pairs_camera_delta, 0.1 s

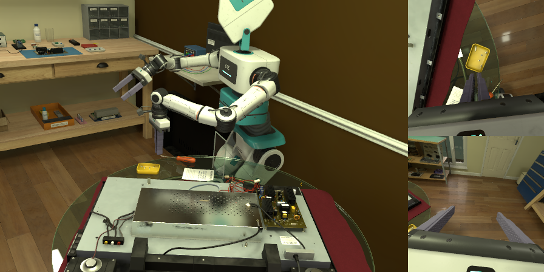R -418 -212 1887, -76 64 -13, -47 -40 79, 128. L -204 67 1713, -6 91 41, -49 -39 78, 9. Base. Camera 888, 6 -91 -42

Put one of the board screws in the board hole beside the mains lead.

R: position x=+0 y=+0 z=+0 rotation rx=+0.0 ry=+0.0 rz=+0.0 | L: position x=-3 y=+0 z=+7 rotation rx=+0.2 ry=+0.5 rz=+0.3 grip=+1 | base forward=+0 left=+0 turn_left=+0.0
